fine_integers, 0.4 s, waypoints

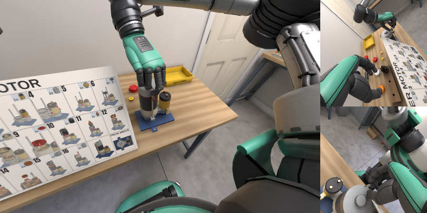R 380 -121 215, -1 1 -100, -96 -29 1, 15, tips 15 31 124, 24 62 125, 7 62 125, -10 41 66, -21 39 59. L 495 212 337, 1 0 -100, -18 98 0, 41, tips 15 -19 124, 24 -75 126, 6 -75 126, -10 -40 66, -21 -39 59. Base. Camera 137 -33 420, 60 -30 -75, -39 -92 5
38044,-12075,21466,-25237,18695,201,1541,1511,3139,12437,2426,6178,12541,656,6181,12549,-997,4051,6562,-2126,3906,5949,49463,21231,33750,-2875,31176,30,4107,1502,-1895,12423,2369,-7501,12560,624,-7503,12555,-981,-4042,6621,-2097,-3916,5925,0,0,0

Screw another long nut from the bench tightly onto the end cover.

38011,-12040,21517,-25146,18826,188,622,1511,3639,12436,2326,5678,12541,656,5581,12549,-999,4052,6502,-2067,3903,5904,49477,21249,33741,-2876,31174,28,4096,1500,-1871,12422,2359,-7526,12557,621,-7531,12550,-987,-4060,6626,-2151,-3949,5887,-3,-16,-2
